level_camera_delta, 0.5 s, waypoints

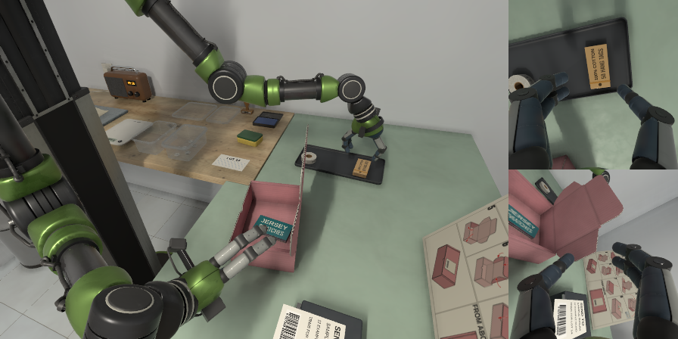R -11 385 297, 75 5 66, 30 -92 -27, 55, tips 0 -37 146, 12 36 147, -12 35 147. L 333 498 748, 11 97 23, 75 7 -66, 70, tips 0 44 145, 12 -43 147, -12 -43 147. Base. Camera 588, -3 59 80, 100 4 0

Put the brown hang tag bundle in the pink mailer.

R500500500500500500501t500499500i500500500m500500500 L511567502493491500501t500501500i500500500m500500500 B500500500
